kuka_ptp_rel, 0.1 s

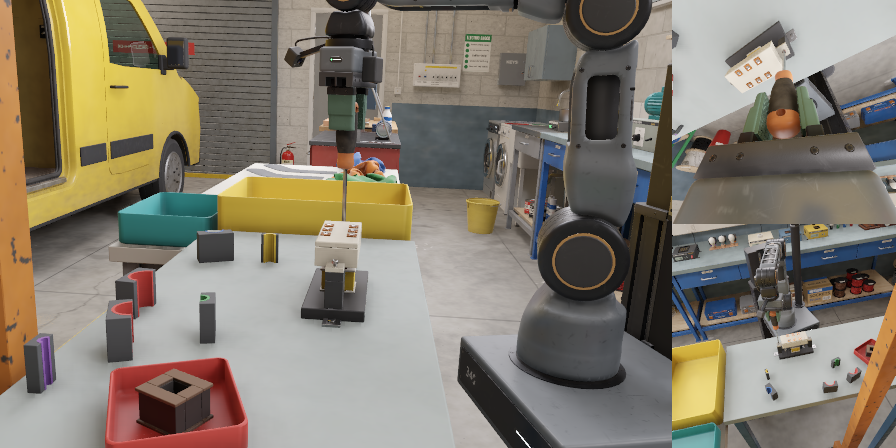R joints 28 -5 95 0 90 5, 364 -161 249, -1 1 -100, -55 -84 0, 31. Torso joints 375. Base. Camera 535 723 298, -17 -96 -22, -98 17 4

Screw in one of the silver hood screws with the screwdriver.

PTP_REL {A1 0.00, A2 0.02, A3 0.00, A4 0.09, A5 0.01, A6 11.81}
GRIP(0.0)
